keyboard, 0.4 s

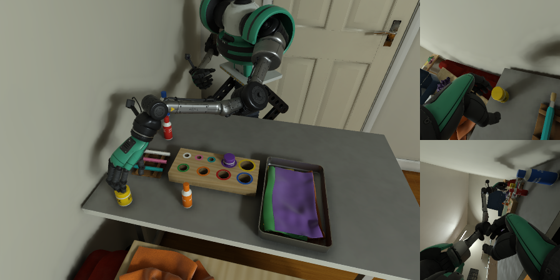R 5 464 1071, 69 -48 -54, -54 14 -83, 18, tips 15 30 125, 21 63 125, 4 63 125, -13 63 121, -28 66 110. L -224 540 518, 1 100 1, 74 -1 67, 56, tips 15 -11 124, 21 -82 126, 4 -82 125, -13 -83 122, -28 -85 110. Base. Camera 630, 1 61 79, 100 -1 0

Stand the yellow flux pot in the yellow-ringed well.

L> a23 f12 s7
